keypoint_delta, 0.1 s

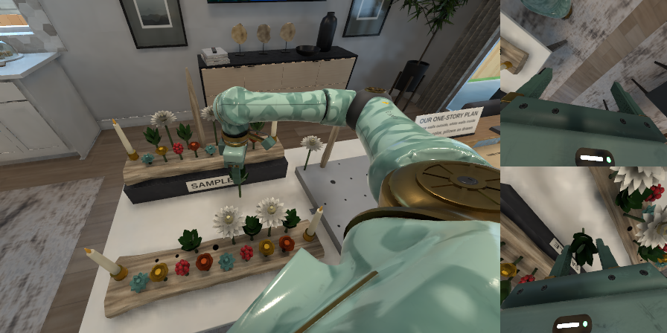R -34 412 394, 1 100 0, -12 0 -99, 46. L -500 296 -168, 0 100 0, -73 0 -68, 110. Base. Head -43 44. Camera 605, 0 70 72, 100 0 0

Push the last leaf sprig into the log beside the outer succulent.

R446502480499500496500500505 L500500500500500500500500500 B500500500 E500500
